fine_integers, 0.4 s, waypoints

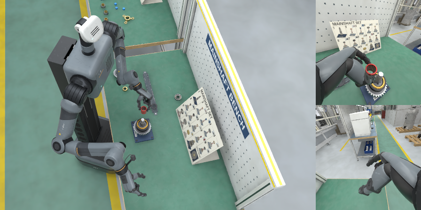R 514 -502 404, 62 25 -74, 29 -95 -8, 48, tips 17 2 124, 28 90 125, 6 44 75, -13 40 66. L 356 10 223, 10 -64 -76, -96 -26 9, 19, tips 17 -20 123, 25 -67 125, 6 -45 64, -14 -43 57. Base. Camera 612 -867 1922, -9 48 -87, 95 30 6
51430,-50170,40355,-27514,-3714,-10327,4829,1688,232,12382,2751,9022,12541,560,4400,7484,-1313,4046,6642,35642,953,22267,20679,-15276,6715,1923,1693,-2030,12318,2533,-6697,12478,560,-4509,6351,-1356,-4295,5664,0,0,0

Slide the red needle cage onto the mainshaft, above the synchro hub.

51375,-50118,40317,-27515,-3715,-10327,4835,1697,269,12373,2743,9056,12535,560,4401,7494,-1333,4050,6611,36347,-3016,22267,20680,-15272,6715,354,2047,-4039,11838,2432,-4693,11780,560,-4516,6351,-1348,-4304,5667,-12,2,0
